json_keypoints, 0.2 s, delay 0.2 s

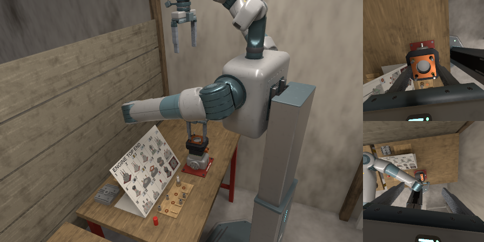R 438 -62 705, 0 0 -100, 0 -100 0, 128. L 361 -28 205, 0 0 -100, -96 -26 0, 79. Base. Camera -313 865 977, 57 -65 -50, -77 -63 -6
{"right": {"points": [438.1, -61.8, 824.9, 437.9, 12.3, 704.9, 437.9, -135.7, 704.9]}, "left": {"points": [361.0, -27.9, 325.4, 313.6, -40.9, 205.2, 409.4, -14.8, 205.5]}, "base": [0.0, 0.0, 0.000]}

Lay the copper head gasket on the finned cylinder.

{"right": {"points": [438.2, -61.7, 824.8, 438.1, 12.4, 704.9, 438.1, -135.6, 704.8]}, "left": {"points": [361.5, -27.6, 322.9, 305.4, -42.9, 202.9, 417.7, -12.4, 202.9]}}
